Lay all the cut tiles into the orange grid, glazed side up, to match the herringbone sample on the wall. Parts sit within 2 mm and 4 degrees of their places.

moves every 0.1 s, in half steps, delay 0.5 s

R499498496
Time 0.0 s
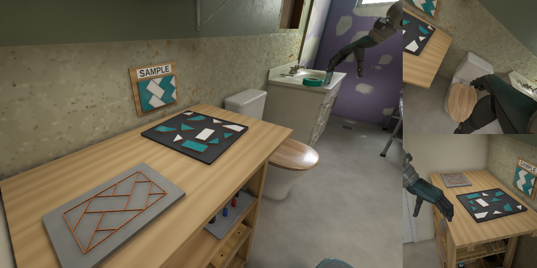C529 R646539447500600500447500585096t515488623i521606624m504606625r487607622l472604602e739514422

hold
Ri501500500r500489501l500498501
Ri502500500m501500500r500458494l502476507
Rm502500500r502436467l506446496
Rm502500500r503447447l507438468
Ri501500500r502475452l504461454
Rl501487464
Rl501500483
Rl501500495
R499500496r500500499l501500496
R498502494498500501500l500500498
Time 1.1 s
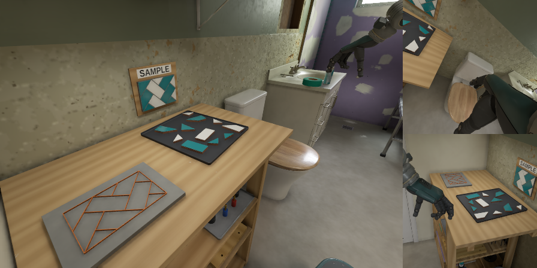C529 R646539447500600500447500585096t515488623i523606624m506606625r489543593l477552599e739514422

R494504489495498504500
R490506485491498505500
R486506480488496507500
R482508475485496510500
R480510469481496513500e506514493
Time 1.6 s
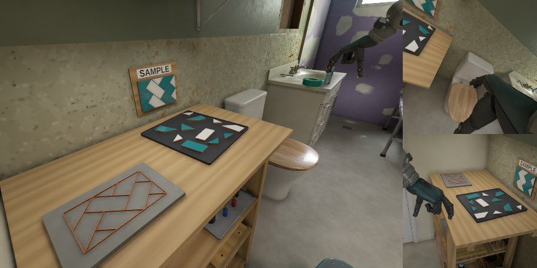C529 R646539447500600500447500585096t515488623i524605624m506606625r490540567l479539561e739514422

R478510463478496515500e502518495
R475508460474494516500e507520495
R471506457471494519500e508516493
R469504452465496521500e510518492
R469496450462498523500e510516492
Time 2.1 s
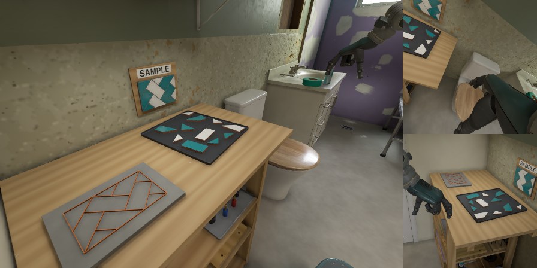C529 R643541443495599491445505584096t515488623i524605624m506606625r490540566l478539560e739514422

R468492448458498526500e511518489
R468484448457500527500e513520489
R470476449453502528500e512520487
R470468454450504531500e512520485
R472462459446506533500e513524482
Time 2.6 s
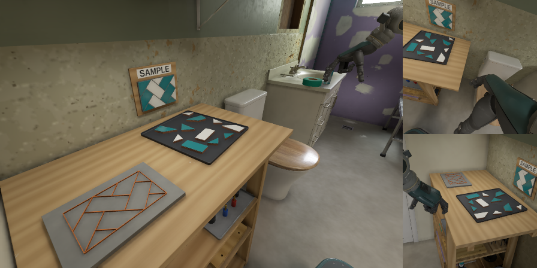C529 R636543432481592467440516579096t515488623i524605624m506606625r490540566l478539560e740519421

R475452467444510534500e515518482
R479446478442512532500e515518482
R484440491437516532500e516520479
R487436505435518533500e516518479
R493434522433522533500e517516477
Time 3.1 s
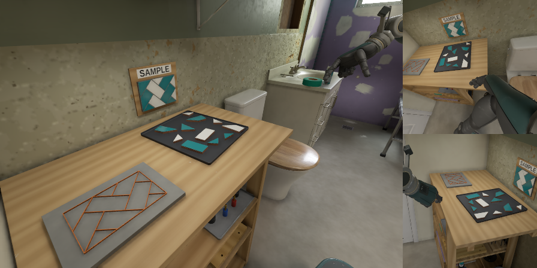C529 R628537418461564434435531569096t515488623i524605624m506606625r490540566l478539560e741525419

R499436539431526532500e518518474
R505438554426528532500
R511438570419532534500
R515438586407536537500e512526474
R518448594394536537500e507526478
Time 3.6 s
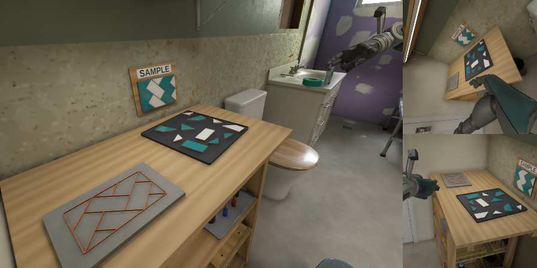C529 R622521414440508420431546556096t515488623i524605624m506606625r490540566l478539560e744530415

R519468597388534537500e503528484
R523500596385534534500
R525536591383532529500
R526570576381528523500e497536482
R525600557380526517500e497532482
